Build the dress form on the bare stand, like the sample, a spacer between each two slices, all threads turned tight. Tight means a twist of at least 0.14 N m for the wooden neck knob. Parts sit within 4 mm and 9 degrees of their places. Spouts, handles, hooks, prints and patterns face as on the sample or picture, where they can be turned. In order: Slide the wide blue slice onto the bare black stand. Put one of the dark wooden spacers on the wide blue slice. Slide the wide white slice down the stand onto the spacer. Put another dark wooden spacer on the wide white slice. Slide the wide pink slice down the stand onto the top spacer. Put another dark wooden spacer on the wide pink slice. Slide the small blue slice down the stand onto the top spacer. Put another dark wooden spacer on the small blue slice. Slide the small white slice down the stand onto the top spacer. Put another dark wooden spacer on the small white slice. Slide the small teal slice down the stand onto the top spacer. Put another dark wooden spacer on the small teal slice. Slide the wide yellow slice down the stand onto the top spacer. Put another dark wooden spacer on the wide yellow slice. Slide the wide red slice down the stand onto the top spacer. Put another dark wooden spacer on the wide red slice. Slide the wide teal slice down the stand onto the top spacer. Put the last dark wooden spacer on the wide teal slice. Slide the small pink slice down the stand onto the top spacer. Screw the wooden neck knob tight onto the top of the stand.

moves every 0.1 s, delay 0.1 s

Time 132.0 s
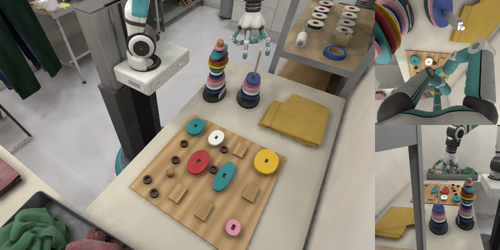C550 R564627462506597475524475406112t500528600i526492608m548566647r451566647l474492608e466533471

R478495452498488500500
R479497451498487499500
R480500451498487499500
R479502451498487499500
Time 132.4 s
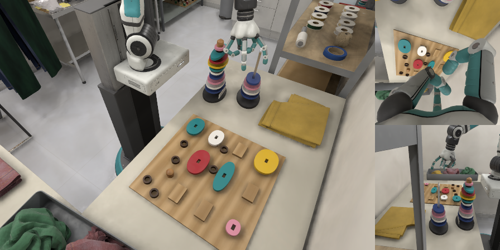C550 R555626441512596475541472413112t500528600i526492608m548566647r451566647l474492608e453531469

R479505451498487499500
R477508452498487499500
R475510455498487499500
R473512458498487499500
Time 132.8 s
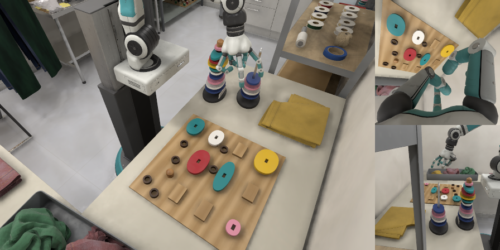C550 R545629420519595476557470424112t500528600i526492608m548566647r451566647l474492608e447531471

R471514462498488499500
R469516467498489499500
R469516471498489500500
R470516475498489500500
